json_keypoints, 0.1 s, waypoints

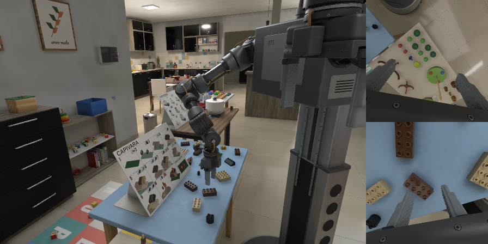R 350 -127 68, 0 0 -100, -74 -68 0, 51. L 410 418 537, 0 0 -100, 0 100 0, 110. Base. Camera 690 667 619, -25 -92 -30, -96 27 -3
{"right": {"points": [349.7, -127.2, 187.9, 376.0, -103.1, 67.9, 323.3, -151.4, 68.0]}, "left": {"points": [410.4, 418.2, 656.6, 410.4, 483.3, 536.7, 410.4, 353.3, 536.6]}, "base": [0.0, 0.0, 0.000]}

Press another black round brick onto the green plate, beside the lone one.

{"right": {"points": [386.6, -33.9, 187.9, 410.0, -6.8, 68.0, 363.2, -60.8, 67.9]}, "left": {"points": [409.9, 418.4, 656.4, 409.8, 483.4, 536.4, 409.9, 353.4, 536.4]}, "base": [-0.5, 0.0, -0.001]}
